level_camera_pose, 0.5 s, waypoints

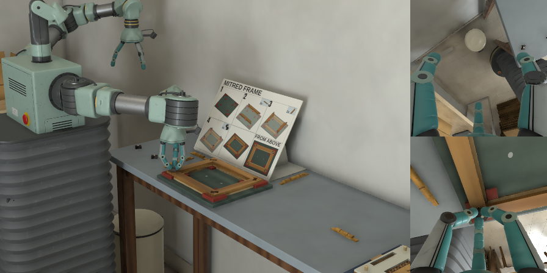R -103 768 1945, 1 100 0, -13 0 -99, 7, tips 0 -10 146, 11 6 146, -10 6 146. L -298 525 2487, 0 100 0, 61 0 -79, 142, tips 0 82 147, 71 -41 147, -71 -41 147. Base. Camera 816, 0 32 95, 100 -1 0
R474692736501600500487500401007t500500500i500500500m500500500 L425631872500600500561500421142t500500500i500500500m500500500 B500500500

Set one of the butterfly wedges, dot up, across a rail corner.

R474693736501600500487500401000t500501499i497499499m502499499 B500501500
